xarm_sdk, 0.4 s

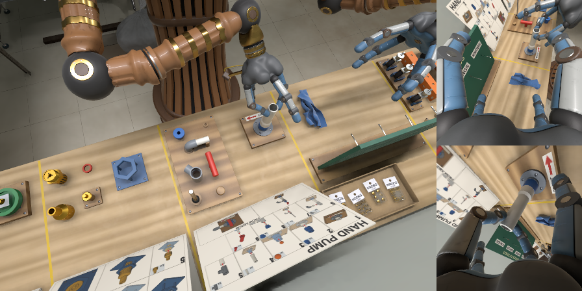R 526 245 161, 61 32 -72, -46 89 1, 24, tips 0 -21 177, 117 0 177, -2 23 177, -116 0 177. L 501 540 279, 44 -68 -59, -43 -73 53, 195, tips 0 110 179, 110 0 179, 0 -110 179, -110 0 179. Camera 855 15 816, -32 6 -95, 11 99 3
right.set_servo_cartesian([525.8, 245.0, 161.3, 179.5, 43.9, -153.1])
right.set_gripper_position(105)
right.move_thumb(0.0, -20.9, 177.3)
right.move_index(116.7, 0.1, 177.1)
right.move_middle(-2.0, 22.9, 177.3)
right.move_ring(-115.5, 0.0, 177.2)
left.set_servo_cartesian([501.0, 540.0, 279.3, 138.1, -37.9, -1.5])
left.set_gripper_position(850)
left.move_thumb(0.0, 109.7, 178.8)
left.move_index(109.9, 0.0, 178.8)
left.move_middle(0.0, -109.8, 178.8)
left.move_ring(-109.8, 0.0, 178.8)

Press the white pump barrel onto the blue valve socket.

right.set_servo_cartesian([525.8, 245.6, 157.2, 179.3, 43.6, -153.4])
right.set_gripper_position(352)
right.move_thumb(0.0, -68.7, 186.0)
right.move_index(111.9, 0.1, 178.2)
right.move_middle(0.0, 63.0, 185.9)
right.move_ring(-111.4, 0.0, 178.2)
left.set_servo_cartesian([500.8, 540.2, 279.7, 138.1, -37.9, -1.4])
